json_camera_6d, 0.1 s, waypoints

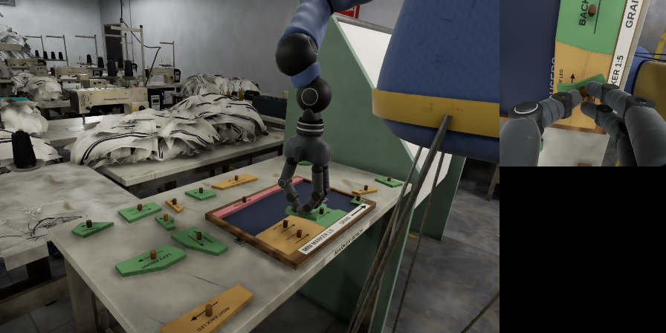R 127 92 765, -5 94 33, 80 24 -55, 1, tips 0 -13 177, 15 13 179, -15 8 177. Base. Camera 427, 5 -94 -33
{"arm": {"position": [0.127, 0.092, 0.765], "rotation": [0.598, -0.235, 0.766, 0.800, 0.237, -0.552], "gripper": 0.001, "thumb": [0.000, -0.013, 0.177], "index": [0.015, 0.013, 0.179], "middle": [-0.015, 0.008, 0.177]}, "base": [0.000, 0.000, 0.000]}

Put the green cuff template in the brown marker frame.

{"arm": {"position": [0.152, 0.086, 0.785], "rotation": [0.454, -0.271, 0.849, 0.889, 0.193, -0.414], "gripper": 0.000, "thumb": [0.000, -0.009, 0.175], "index": [0.015, 0.007, 0.177], "middle": [-0.015, 0.008, 0.177]}, "base": [0.000, 0.001, 0.000]}
